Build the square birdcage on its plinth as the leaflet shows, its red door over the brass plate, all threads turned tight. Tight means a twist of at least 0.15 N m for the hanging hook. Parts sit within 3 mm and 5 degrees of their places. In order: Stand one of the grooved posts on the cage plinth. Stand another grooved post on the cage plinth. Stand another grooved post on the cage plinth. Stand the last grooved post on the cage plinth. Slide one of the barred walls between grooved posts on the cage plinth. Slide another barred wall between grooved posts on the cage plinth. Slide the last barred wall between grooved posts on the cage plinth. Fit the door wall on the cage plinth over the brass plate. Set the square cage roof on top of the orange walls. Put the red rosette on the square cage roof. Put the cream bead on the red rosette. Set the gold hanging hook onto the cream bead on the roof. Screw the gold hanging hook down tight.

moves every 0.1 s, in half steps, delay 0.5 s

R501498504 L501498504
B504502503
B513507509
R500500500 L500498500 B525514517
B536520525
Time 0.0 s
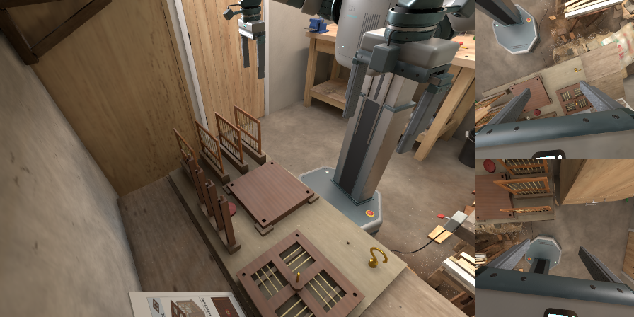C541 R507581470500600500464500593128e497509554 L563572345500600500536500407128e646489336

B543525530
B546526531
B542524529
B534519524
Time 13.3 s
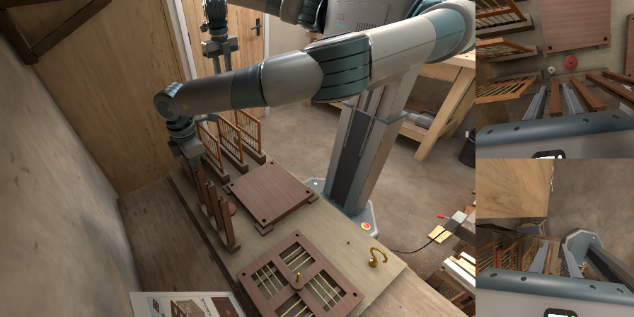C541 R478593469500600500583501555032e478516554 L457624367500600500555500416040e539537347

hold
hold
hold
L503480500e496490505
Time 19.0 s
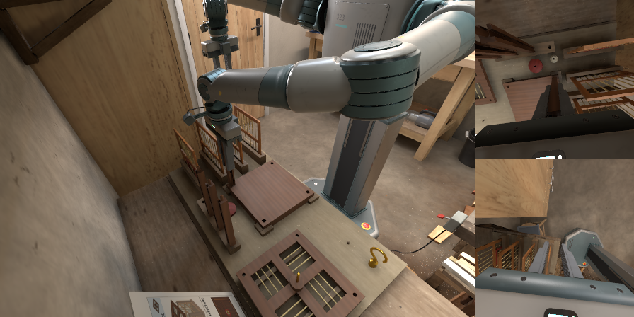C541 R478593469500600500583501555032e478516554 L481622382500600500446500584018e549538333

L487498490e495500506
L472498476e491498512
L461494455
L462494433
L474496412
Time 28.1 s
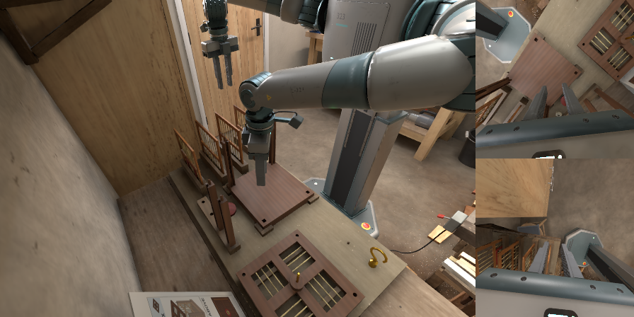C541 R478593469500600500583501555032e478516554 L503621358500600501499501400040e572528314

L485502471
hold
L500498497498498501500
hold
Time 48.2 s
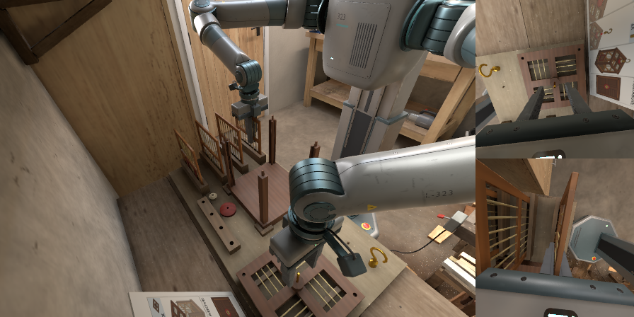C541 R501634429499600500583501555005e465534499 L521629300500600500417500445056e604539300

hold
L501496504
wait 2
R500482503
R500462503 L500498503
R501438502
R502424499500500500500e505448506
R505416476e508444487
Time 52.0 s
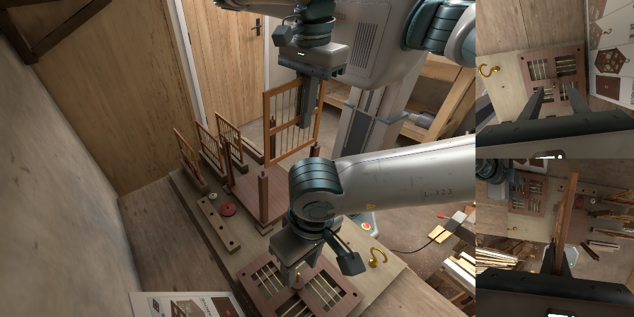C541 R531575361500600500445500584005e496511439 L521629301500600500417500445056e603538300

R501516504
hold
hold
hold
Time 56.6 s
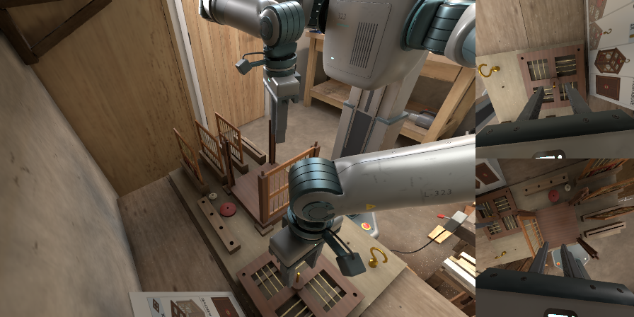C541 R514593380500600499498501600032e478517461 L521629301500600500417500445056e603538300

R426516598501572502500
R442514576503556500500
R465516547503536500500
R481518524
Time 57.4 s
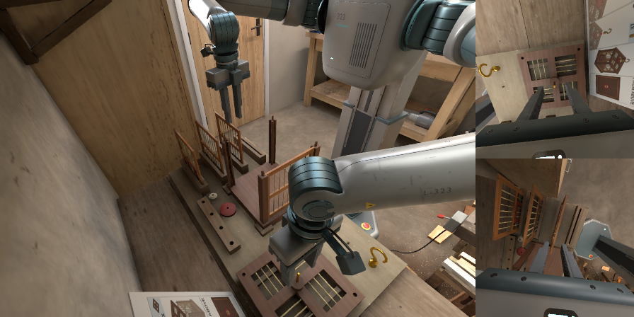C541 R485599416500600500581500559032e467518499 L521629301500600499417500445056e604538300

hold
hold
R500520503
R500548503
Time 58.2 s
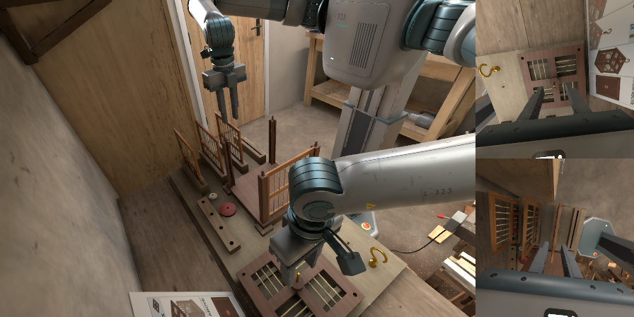C541 R484601418500600500584500555032e467520500 L521629301500600500417500445056e603538300

R502600503
R502568503
R502534503
R501514504500500500468
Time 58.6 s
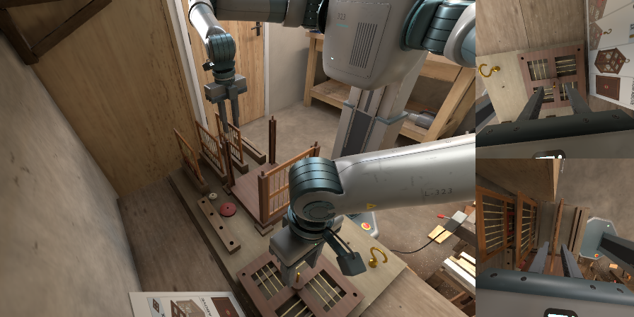C541 R483617418500600500584500555032e465530498 L521629301500600500417500445056e603538300

hold
R501500502
hold
hold
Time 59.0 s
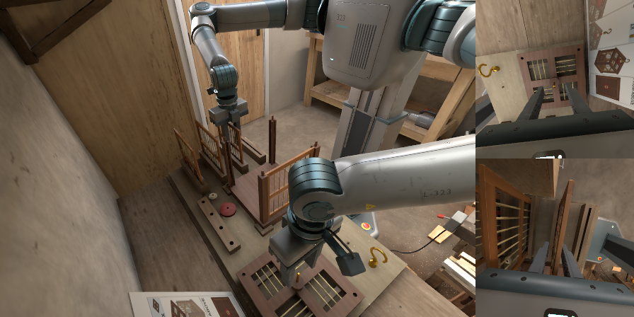C541 R484633418500600500584500555032e465538496 L521629301500600500417500445056e604539300

hold
R501482502
R501462502
R502436503
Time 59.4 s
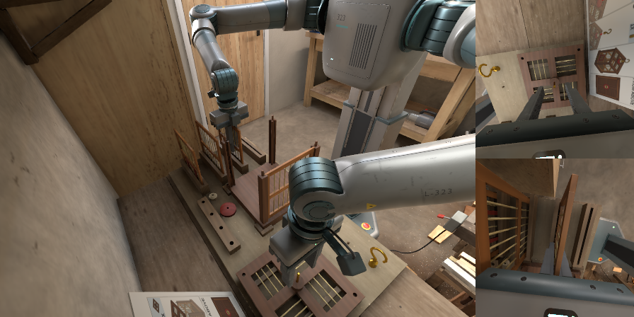C541 R483634418500600500584500555005e465538496 L521629301500600500417500445056e604539300

R504418502500496500500
R514396495500480500500
R525378483500460500500
R537362472500438500500e513422475
R545356466500422500500e518420464
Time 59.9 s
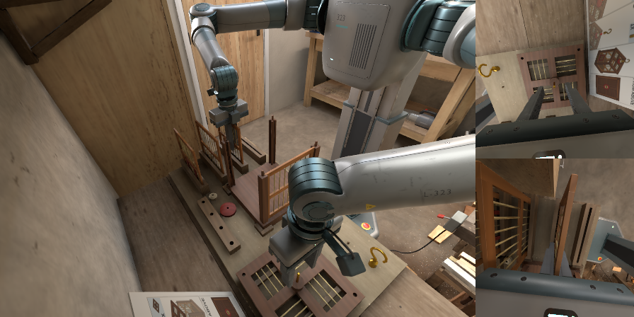C541 R483630418500600500584500555005e465536497 L521629301500600500417500445056e604539300

R550354460500410500500
R549358455500402500500
R545366451500394500500
R541378449501386502500
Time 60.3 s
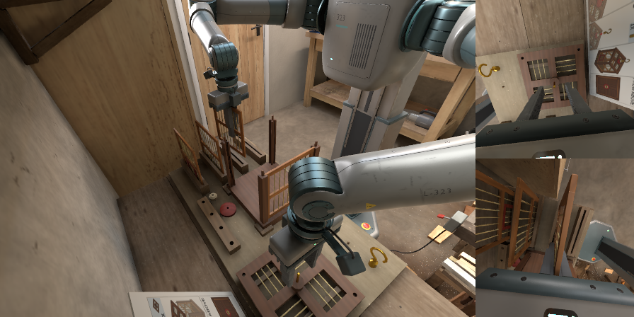C541 R487611415500600500572500570005e466525496 L521629301500600500417500445056e604539300

R541402451501386502500e524468439
R543426457501392502500e522476443
R545458471500410500500
R542484483500430500500
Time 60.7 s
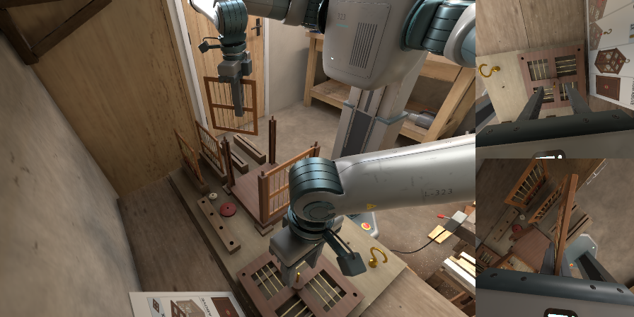C541 R495586407500600500524500597005e470512489 L521629301500600500417500445056e603538300

R531506494500458500500
R517518500500480500500
R507516502
hold
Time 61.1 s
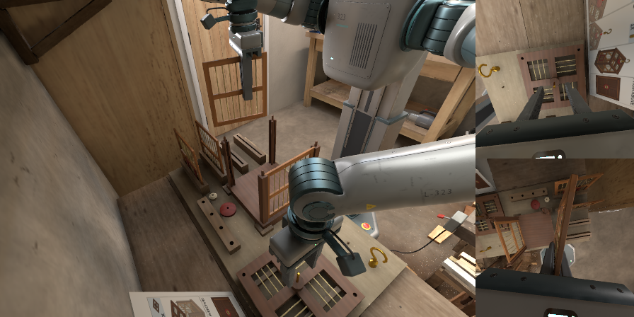C541 R502572399499600500462499592005e474507480 L521629300500600500417500445056e603538300

hold
hold
R501510504
R501522504499500498500
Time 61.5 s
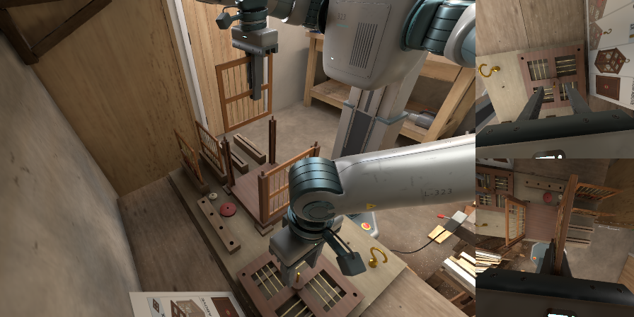C541 R506574398499600500445499584005e474509477 L521629301500600500417500445056e603538300

R501530504
R500528503
R500522503
R501516502
R502508503
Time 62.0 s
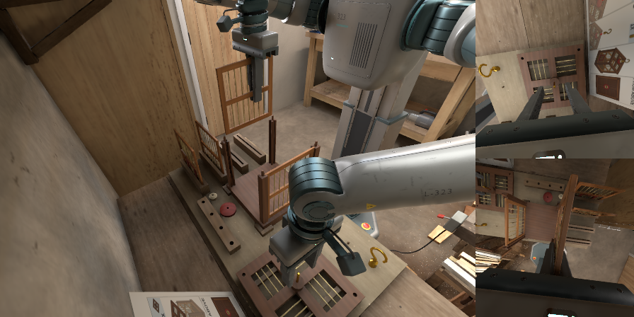C541 R506576398499600500445499584005e474511477 L521629301500600500417500445056e603538300

R502504503
hold
hold
hold
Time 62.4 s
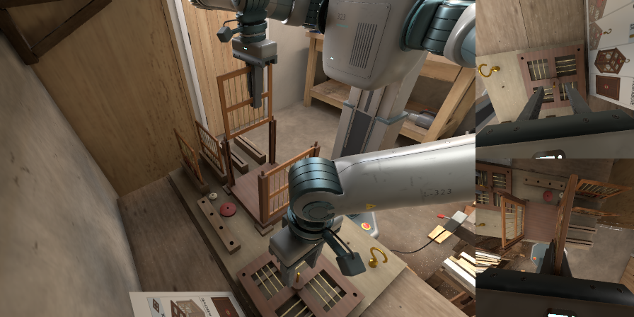C541 R506580398500600500445500584005e473513477 L521629301500600500417500445056e603538300

R501514504
R502534503
R502570503
R500596503e492556489
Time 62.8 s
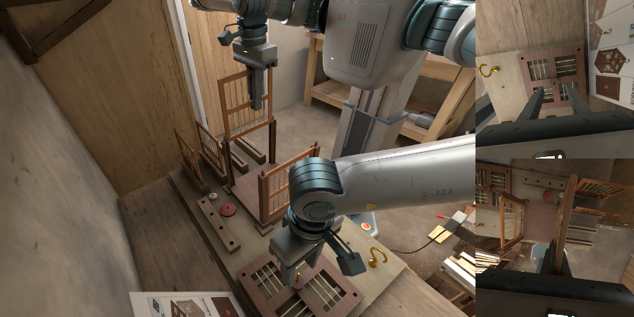C541 R506582398500600500445500584005e473514477 L521629301500600500417500445056e603538300

R500616503e490568490
R500624503e491570492
R502626503e493576490
R502622503e494580492
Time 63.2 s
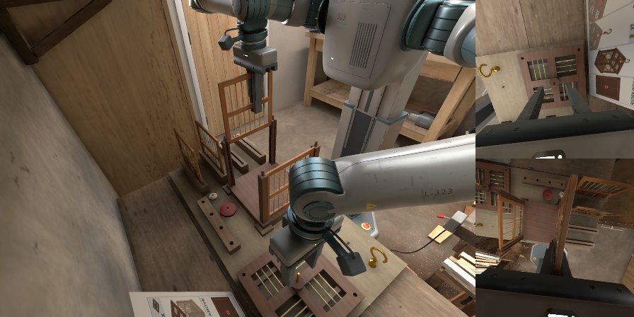C541 R506587398500600500445500584005e472517476 L521629301500600500417500445056e603538300

R502608503e497572492
R502592503
R501566504
R501542504
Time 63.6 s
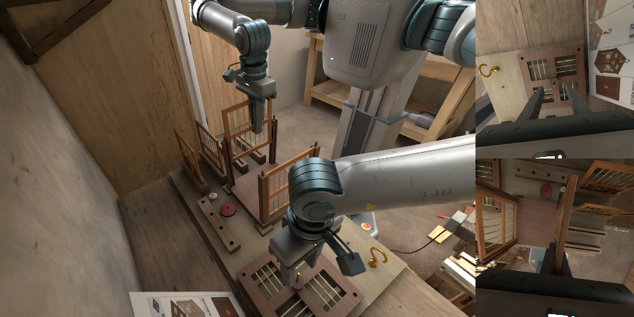C541 R505607398500600500445500584005e470529475 L521629301500600500417500445056e603539300

R501520502
hold
hold
hold
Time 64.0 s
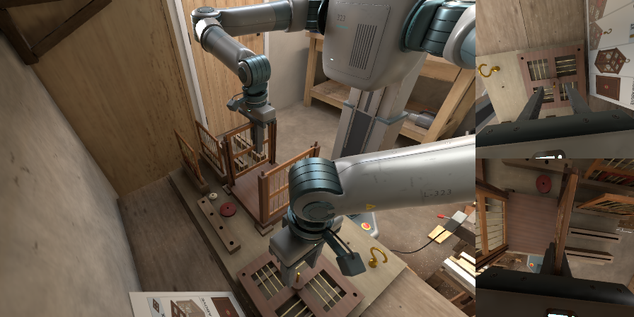C541 R506623398500600500445500584005e470537474 L521629301500600500417500445056e604539300

R501498504500500500527
hold
hold
hold
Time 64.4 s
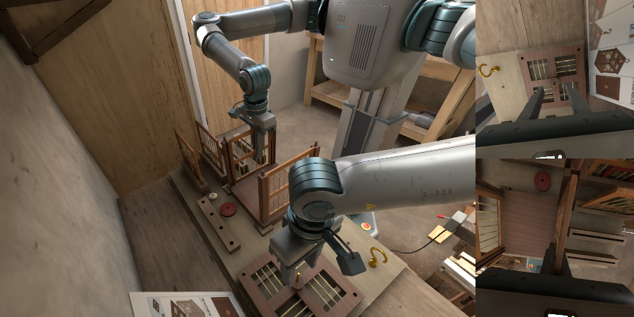C541 R506627398500600500445500584005e470541473 L521629301500600500417500445056e604539300

hold
hold
R501480502
R501454502
R501410502
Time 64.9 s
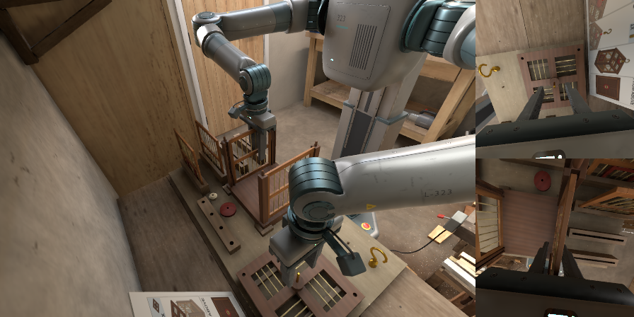C541 R506627398500600500445500584032e470541473 L521629301500600500417500445056e604539300

R500376503
R498354504500504500500
R494354502500510500500
R478380501500530500500e508424514
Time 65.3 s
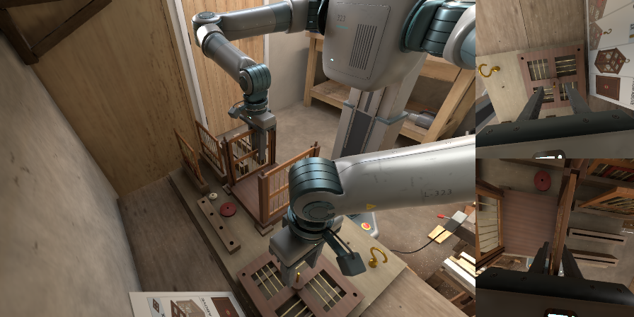C541 R506627398500600500445500584032e470541473 L521629301500600500417500445056e604539300

R457414503500554500500
R428456511500586500500
R407486520500608500500
R392510526500622500500
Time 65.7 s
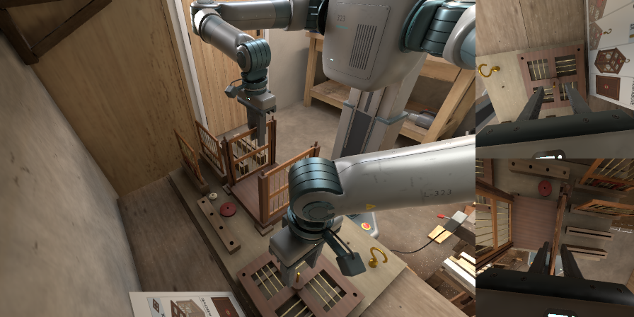C541 R505609398500600500445500584032e470530475 L521629301500600500417500445056e604539300

R387520530500626500500
R387524530500624500500e489510538
R393526531500618500500e491510534
R408524527498602501500
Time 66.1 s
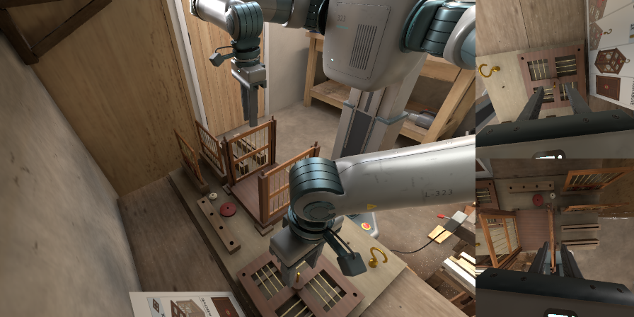C541 R499592398500600500470500595032e471519479 L521629301500600500417500445056e604539300

R428524521498582501500
R454522515500552503500
R477522510501528502500
R494516505
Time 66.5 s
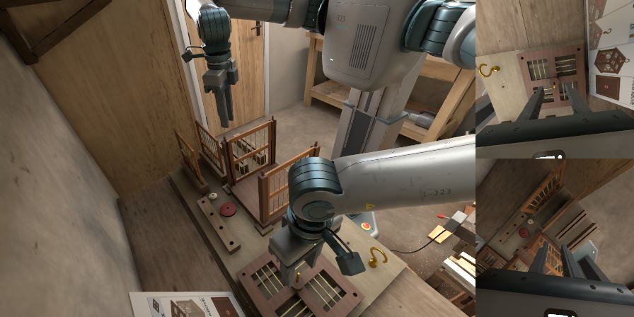C541 R481595402500600500541500591032e469520486 L521629301500600500417500445056e604539300

hold
R501500502498500501500
hold
hold
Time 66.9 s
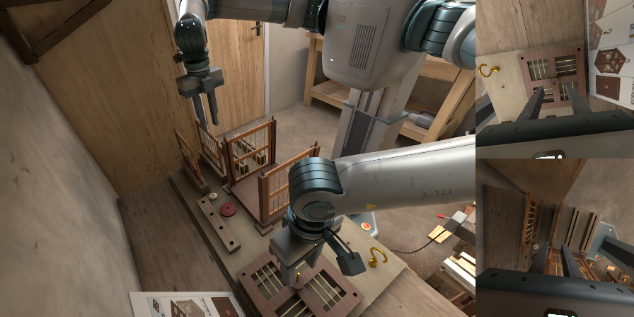C541 R466600406500600500582500557032e468522491 L521629301500600500417500445056e604539300

R500520503
R501548502
R501590502
R500618503
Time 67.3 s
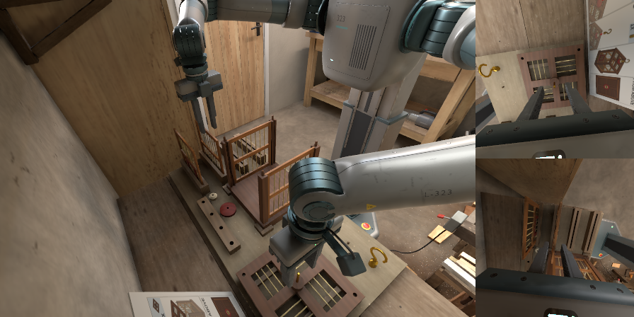C541 R466602406500600500584500555032e467523491 L521629301500600500417500445056e604539300

R501632504e495578486
R501626504e498572487
R502598503e500556490
R502568503e500542490
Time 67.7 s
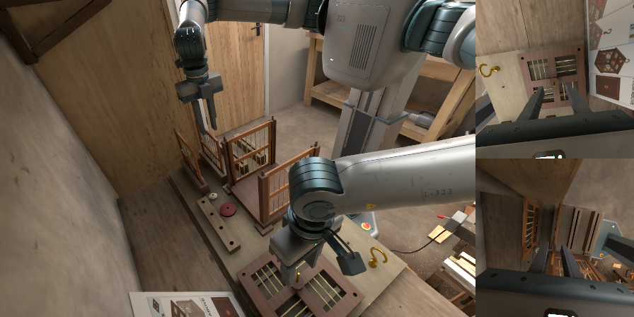C541 R466604406500600500584500555032e467525491 L521629301500600500417500445056e604539300

R502536503
R501512502498500501468
hold
hold
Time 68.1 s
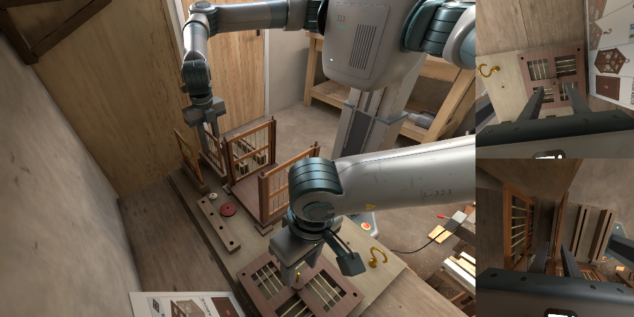C541 R466628406500600500584500555032e466539488 L521629301500600500417500445056e604539300

R500498503
hold
hold
hold
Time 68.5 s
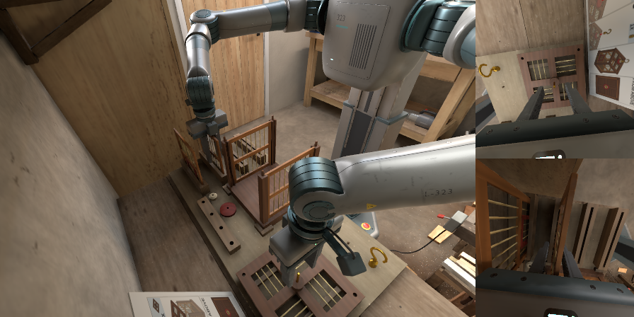C541 R466634406500600500584500555017e466541488 L521629301500600500417500445056e604539300

R501480504
R501460504
R501434502
R504418502
R508392504498500501500
R513372508496500505500
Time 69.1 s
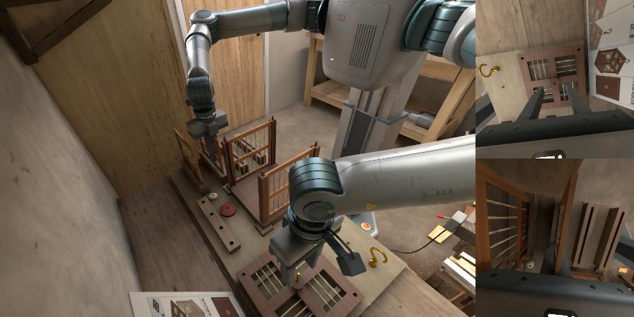C541 R466634406500600500584500555005e466541488 L521629301500600500417500445056e604539300

R523354508494502509500e508410521
R533348510494502512500
R544344505492502513500
R550348497491500514500
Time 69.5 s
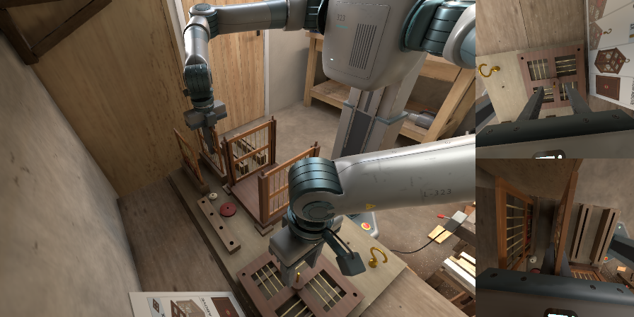C541 R466624406500600499584501555005e466537489 L521629301500600500417500445056e604539300

R559364478491500514500
R563384457491500512500
R569414423491500512500e535438423
R573442395493500510500e542452390
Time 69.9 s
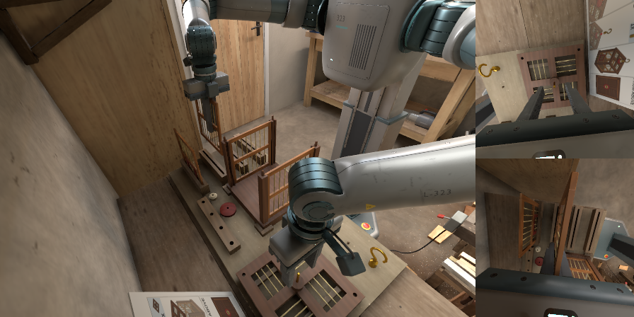C541 R471596407493600495584509554005e468518494 L521629301500600500417500445056e604539300

R575466370493500510500e550468367
R576482362494500509500e555484358
R572492363493498508500
R565500373495498506500
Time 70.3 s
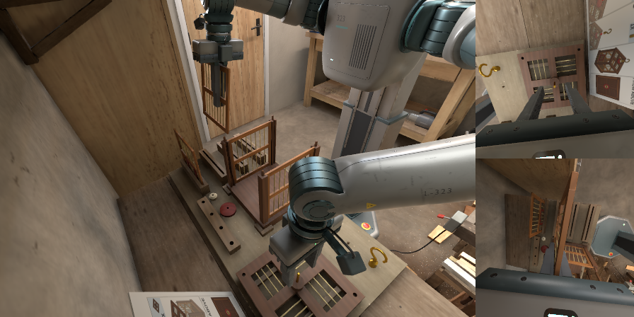C541 R481576400485598490583518553005e472505490 L521629301500600500417500445056e604539300

R553506395494498505500
R540510420
R524514452
R512518479497500502500
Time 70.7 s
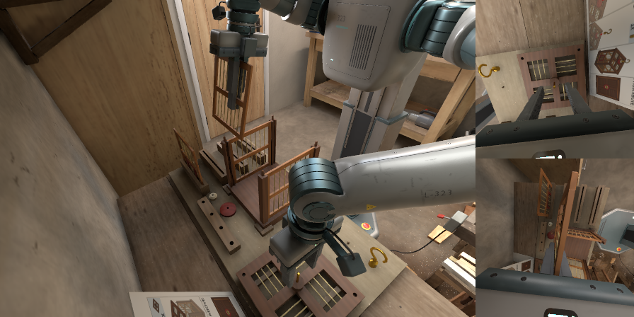C541 R493571377480597487582524553005e482500467 L521629300500600500417500445056e604539300

R504514495
R501508502
hold
hold
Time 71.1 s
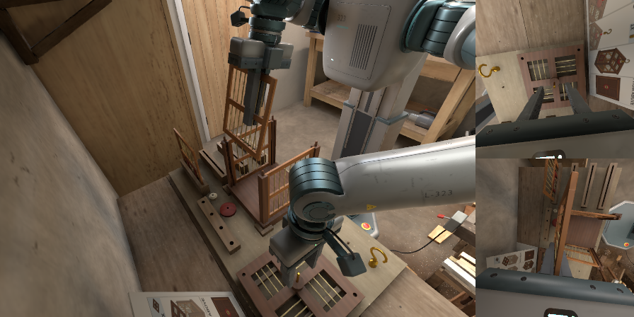C541 R501573362478596485581526553005e488501454 L521629300500600500417500445056e603539300

R501498504
hold
R501504504
R501516504
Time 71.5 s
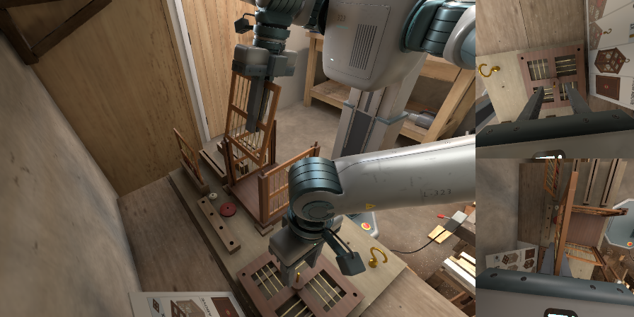C541 R501575360477596484581528552005e490503451 L521629301500600500417500445056e603539300

R502526503503500500500
R502528503
R500520500504500495500
R493512498508500487500
R486506495513500478500
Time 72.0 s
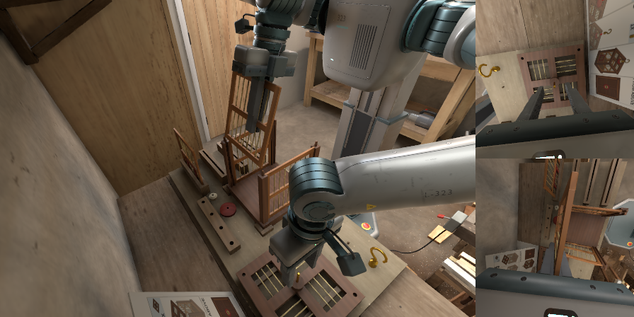C541 R501576360477596484581528552005e489503451 L521629301500600500417500445056e604539300

R482504493518500471500
R483504490518500471500
R487506492516500475500
R492504496511500482500
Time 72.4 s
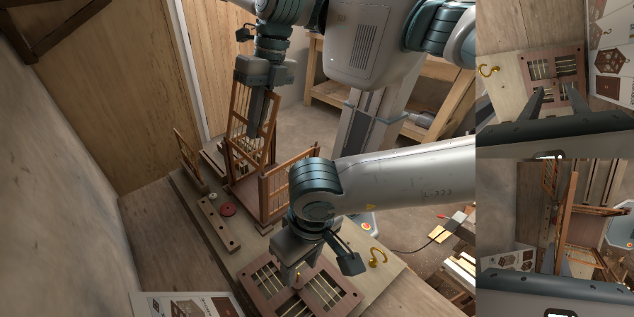C541 R501580360478597486581526553005e489506450 L521629300500600500417500445056e604539300

hold
hold
hold
hold
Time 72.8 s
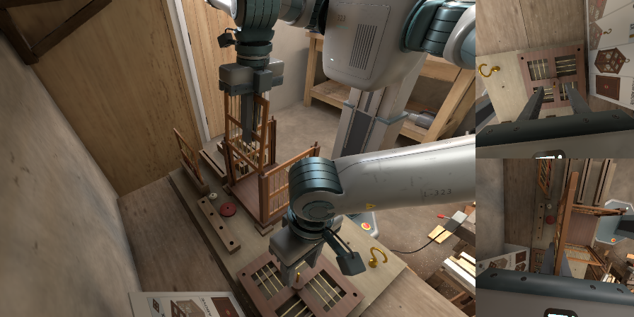C541 R499581359492600495583509554005e490512446 L521629301500600499417500445056e603539300

hold
R500514503
R501536502
R501570504
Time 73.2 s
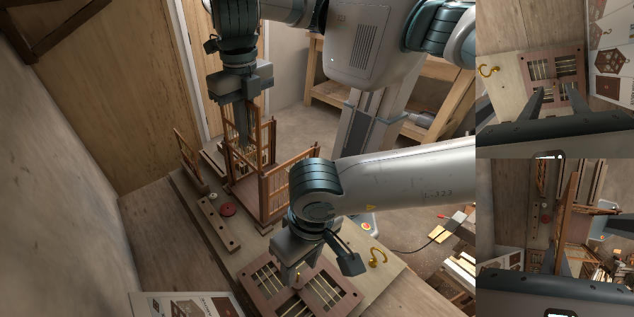C541 R498582358501600500584499555005e491515443 L521629301500600500417500445056e604539300

R501596504
R501614504
R500622503
R502622503
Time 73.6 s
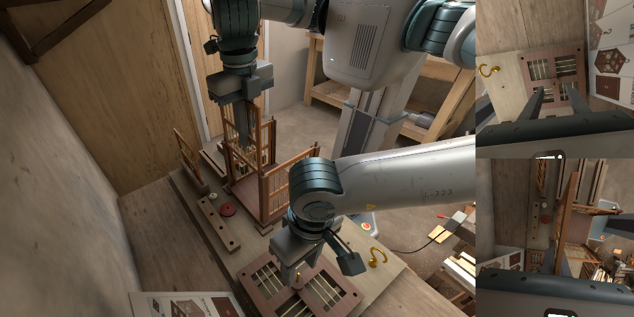C541 R497584357500600500584500555005e491516443 L521629301500600500417500445056e604539300

R502620503e500572487
R502608503e505562484
R502590503
R501564504
